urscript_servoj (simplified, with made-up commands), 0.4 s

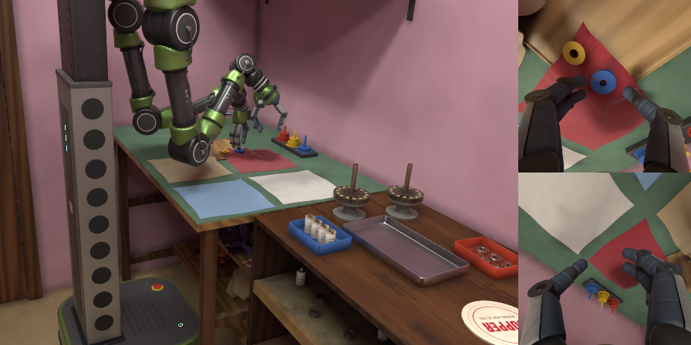R joints -25 7 132 -40 -102 -135, 485 -115 983, 20 2 -98, -77 62 -15, 49, tips 0 -34 145, 12 33 146, -12 33 146. L joints -20 4 113 -34 -93 -129, 499 130 852, 0 0 -100, 78 63 0, 52, tips 0 35 145, 12 -34 146, -12 -34 147. Torso joints 586. Base. Camera -405 -1582 1445, 47 81 -35, 87 -48 6
right: servoj([-0.4448, 0.1156, 2.3046, -0.6931, -1.7831, -2.3530])
right: rq_move(155)
right: set_thumb([0.000, -0.034, 0.145])
right: set_index([0.012, 0.033, 0.146])
right: set_middle([-0.012, 0.033, 0.146])
left: servoj([-0.3576, 0.0670, 1.9693, -0.5899, -1.6197, -2.2564])
left: rq_move(149)
left: set_thumb([0.000, 0.035, 0.145])
left: set_index([0.012, -0.034, 0.146])
left: set_middle([-0.012, -0.034, 0.147])
set_torso([0.586])
set_base([0.000, 0.000, 0.0000])

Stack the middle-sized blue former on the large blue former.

right: rq_move(154)
right: set_index([0.012, 0.033, 0.147])
right: set_middle([-0.012, 0.033, 0.147])
left: servoj([-0.3741, 0.0558, 1.9574, -0.6177, -1.5998, -2.2372])
left: rq_move(148)
left: set_thumb([0.000, 0.036, 0.145])
left: set_middle([-0.012, -0.035, 0.147])
